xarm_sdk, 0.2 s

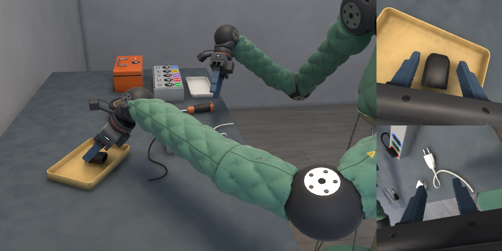R 496 -408 110, 39 53 -75, -47 -59 -66, 43. L 916 -263 37, 60 -32 -73, -47 -88 0, 60. Camera 908 592 528, -27 -85 -45, -95 30 0
right.set_servo_cartesian([496.3, -408.1, 110.2, -139.0, 1.1, -37.7])
right.set_gripper_position(329)
left.set_servo_cartesian([916.3, -262.8, 36.6, 180.0, -43.1, -27.7])
left.set_gripper_position(465)

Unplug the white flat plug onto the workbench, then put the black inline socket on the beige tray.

right.set_servo_cartesian([496.2, -408.3, 110.1, -139.0, 1.1, -37.7])
left.set_servo_cartesian([905.9, -257.5, 64.3, 180.0, -43.1, -27.8])
